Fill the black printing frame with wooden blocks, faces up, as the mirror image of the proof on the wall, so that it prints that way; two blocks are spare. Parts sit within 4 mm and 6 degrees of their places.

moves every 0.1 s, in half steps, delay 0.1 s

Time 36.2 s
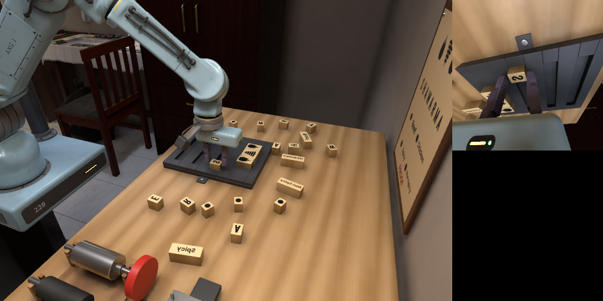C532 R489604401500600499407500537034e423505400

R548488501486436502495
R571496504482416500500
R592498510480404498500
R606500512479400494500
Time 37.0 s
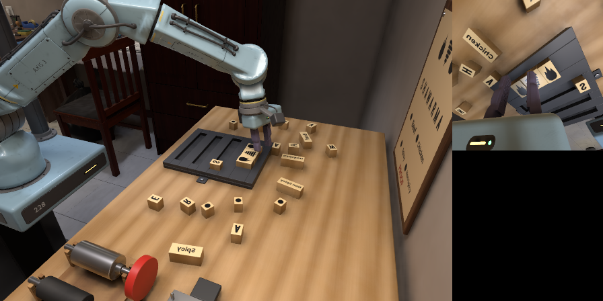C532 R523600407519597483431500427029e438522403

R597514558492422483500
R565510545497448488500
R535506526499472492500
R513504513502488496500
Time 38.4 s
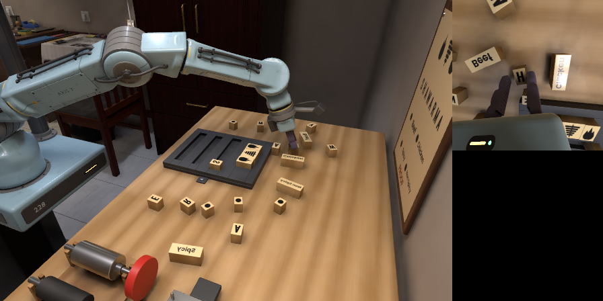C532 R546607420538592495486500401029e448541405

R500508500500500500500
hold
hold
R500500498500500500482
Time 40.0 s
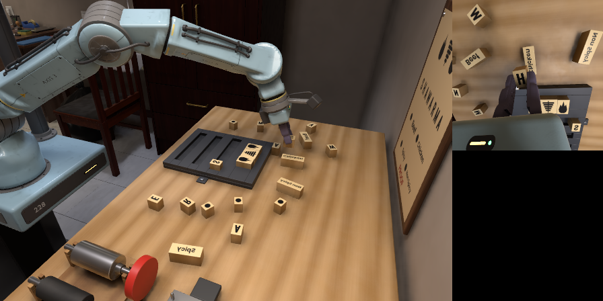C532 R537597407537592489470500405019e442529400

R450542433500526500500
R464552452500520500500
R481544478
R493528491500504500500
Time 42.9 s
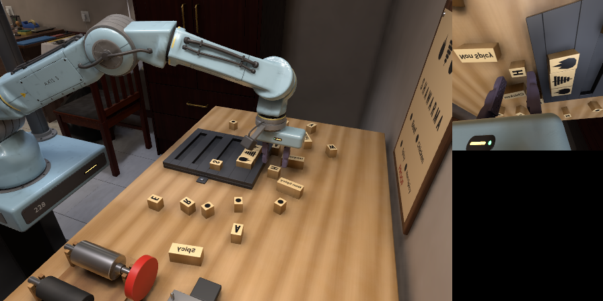C532 R525603398500600499410500544037e444534400

hold
hold
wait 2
R498510498
R498520498498500498500
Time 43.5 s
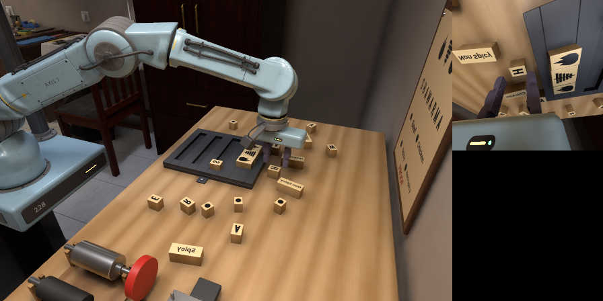C532 R525604398500600500411500546037e445535400

R498524498
R498522500
R500516500
R500510500
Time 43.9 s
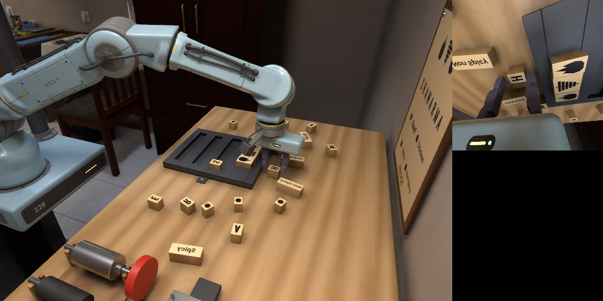C532 R524608398501600499411501546037e445535400

hold
hold
R500500500500502500482
hold
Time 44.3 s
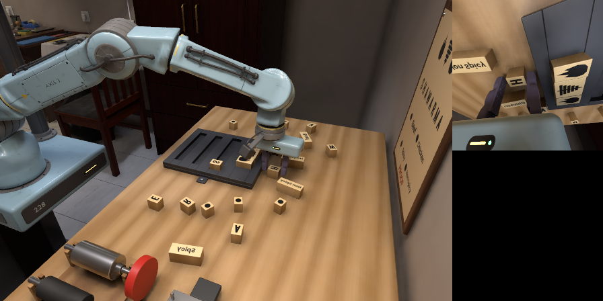C532 R524609398501600499411501546037e445536400

hold
hold
R500496500
R500482500
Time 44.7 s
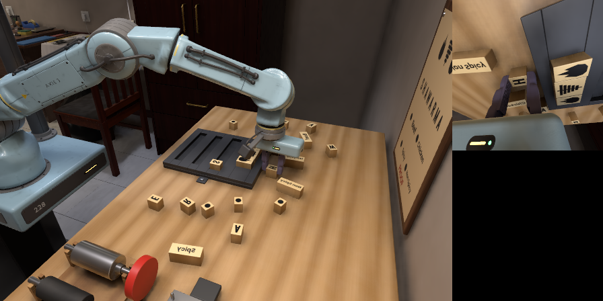C532 R524609398501600499412501547027e445536400

R498462500
R488444503500498500490
R477438507498496498500
R455458511498496496500
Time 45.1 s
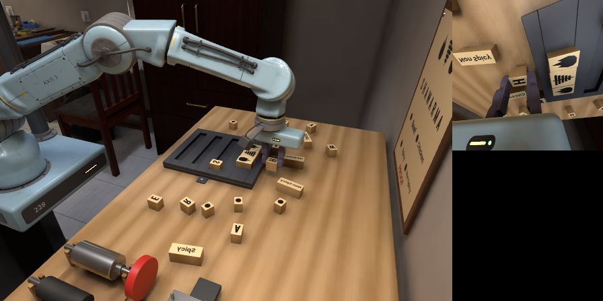C532 R524602398501600499412501547027e443532400

R437482515497496494500
R423498517497494492500
R416502520495494491500
R416508520495494491500
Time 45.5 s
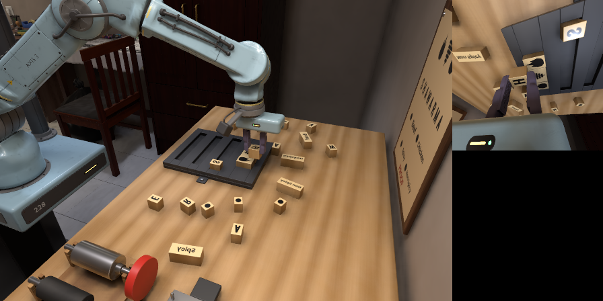C532 R513596400505600497410505544027e432515401

R420512521495494491500
R437512515497496494500
R457508511498496496500
R478506504
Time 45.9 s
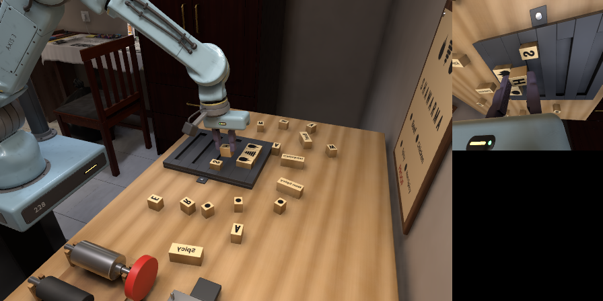C532 R496598405513599494409514539027e420502404

hold
R500500500
hold
hold
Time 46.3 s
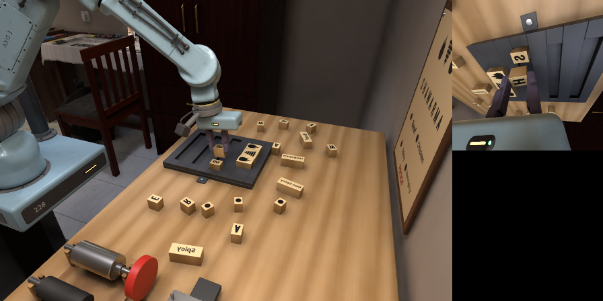C532 R492599406514599494409515538027e419501404

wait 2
R500508500
R500516500
R500518500502500502500
R498516500
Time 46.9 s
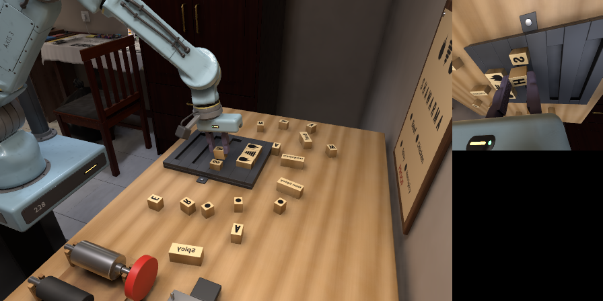C532 R492601406514599494409515538027e419501404

R498514500
R496514500
R494514501
R494512501
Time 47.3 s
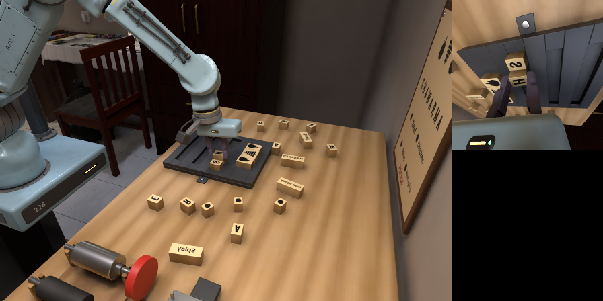C532 R492604406513599495409514538027e421502404

R498510500503500508500
R502508496506500517500
R502508496508500519500
R502504498508500513500
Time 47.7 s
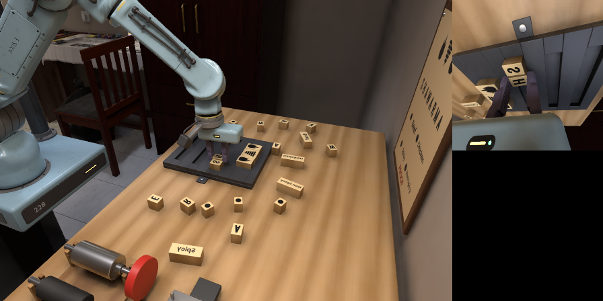C532 R491606405505600497408505539027e423505402

R502502498505500508500
hold
R500502500
hold
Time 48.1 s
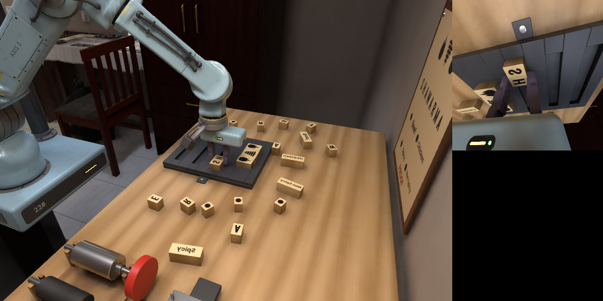C532 R491607405500600500408500539027e425507400

R500502500500500500510
R500502500500500500507
hold
hold
R500500500
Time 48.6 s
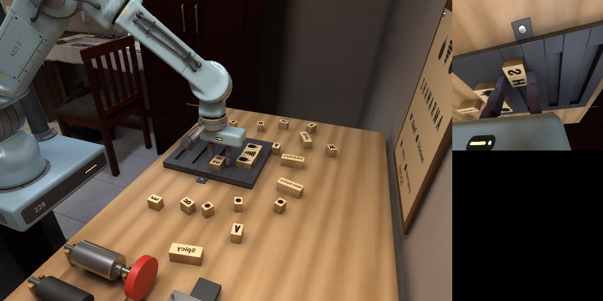C532 R491607405500600500408500539034e425507400

R498494500
R496488502
R496476502
R500468498
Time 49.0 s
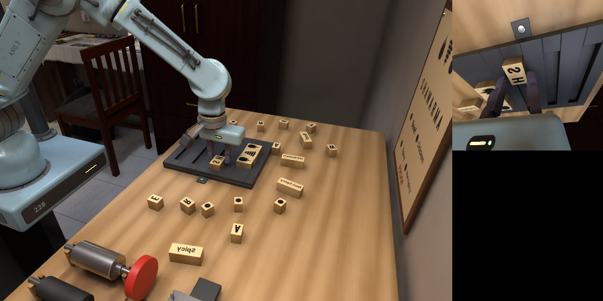C532 R491605405500600500408500539034e424506400

R504472485498510500500
R508484467500524500500
R517494440500546500500
R522498411500566500500
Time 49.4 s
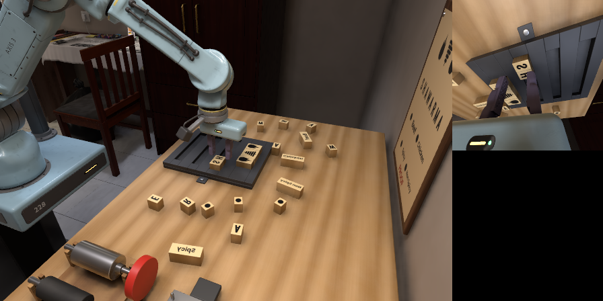C532 R492600402500600500411500546034e423505399

R528500394500580500500
R529500386500584500500
R529504386500584500500
R529506386500584500500
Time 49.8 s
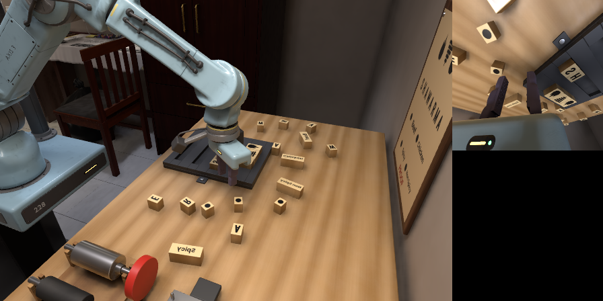C532 R498600377500600500456500590034e426510394

R530510390500580500500
R527516400498574500500
R518514428498554500500
R511508454500534500500
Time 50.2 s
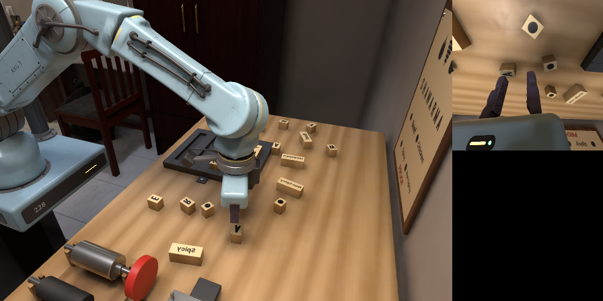C532 R504603355500600500512500599034e433521386

R506504479500516500500
hold
R500500502
hold
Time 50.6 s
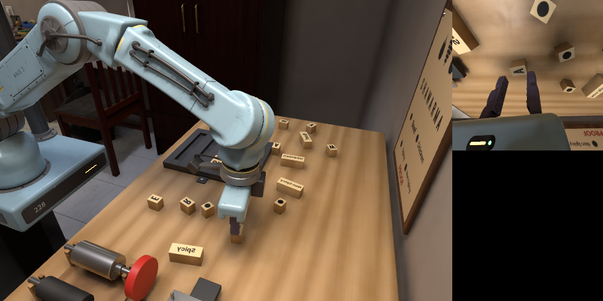C532 R505603351500600500523500597034e435525383

hold
R500510502
R498520502500498500500
R498528502
R500524500
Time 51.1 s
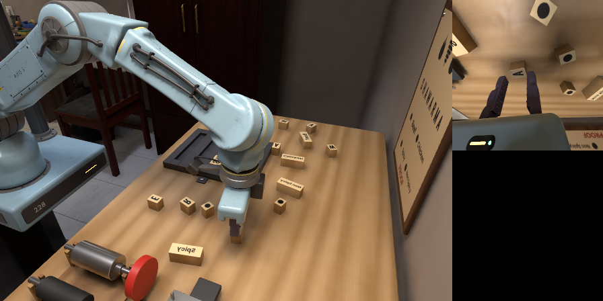C532 R505606351500600500522500597034e435525383

R500516500
R500508500500500500485
hold
hold
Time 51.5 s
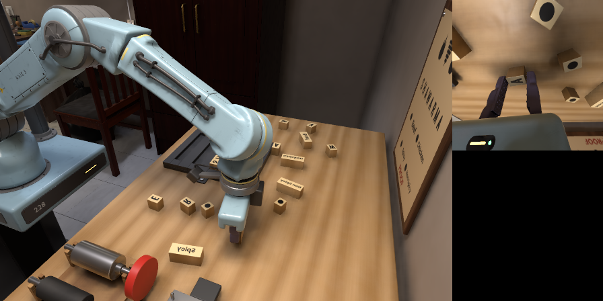C532 R505609351500600500522500598034e436527383

hold
R500496500
R500482500
R498462502500498500500
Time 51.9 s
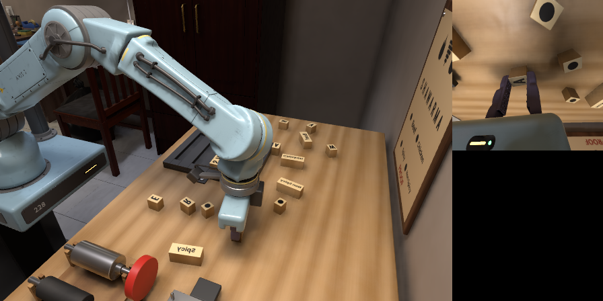C532 R505609351500600500522500598027e436527383

R495442513500492500500
R491434527498480500500
R484454552496462500500
R478480571494448501500
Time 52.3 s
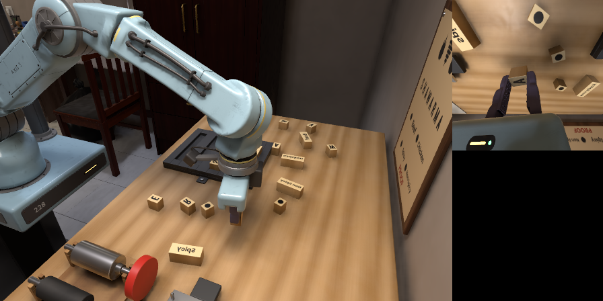C532 R504598354500600499515501599027e433521385

R478496587494438501500
R478498591494432499500
R481500597494430497500
R483500601494432497500
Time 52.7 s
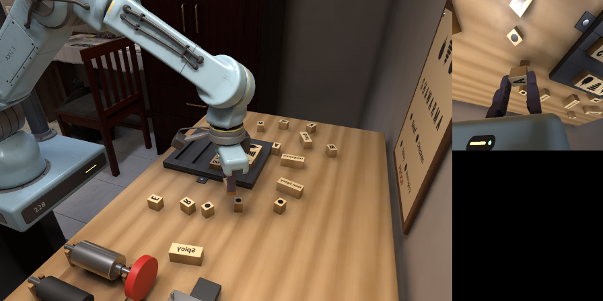C532 R499596372501600495471505595027e427510393

R486504604494432497500
R486506604495430494500
R487510602495434494500
R491514596497440494500
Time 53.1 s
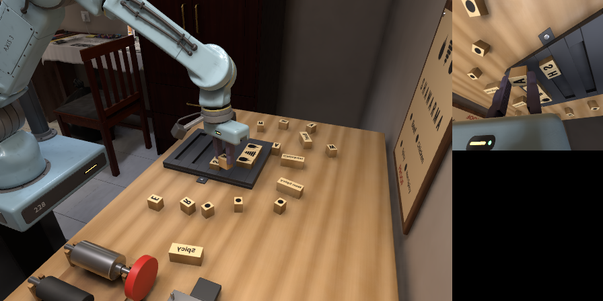C532 R496596394508599492427511568027e421503401

R494514573498458496500
R495510545500474498500
R498504520500488500500
R501502506500496500500
